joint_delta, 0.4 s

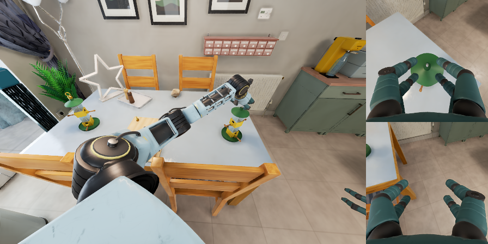R joints 80 53 -102 76 93 -22 84, 675 -274 181, 67 33 -67, 45 -89 0, 71, tips 19 -44 131, 19 44 131, -19 43 131, -19 -44 131. L joints 60 24 -32 64 29 -70 107, 742 271 288, 68 2 -73, 2 -100 -1, 36, tips 19 26 131, 19 -26 131, -19 -26 131, -19 26 131. Torso joints 752. Base. Head 49 43. Camera 109 62 687, 48 55 -69, 75 -66 0

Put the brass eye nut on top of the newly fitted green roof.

R500500500500499500501501t500500500i500500500m500500500r500499500 L501501501502501495500499t500500500i500500500m500500500r500500500 B500500500
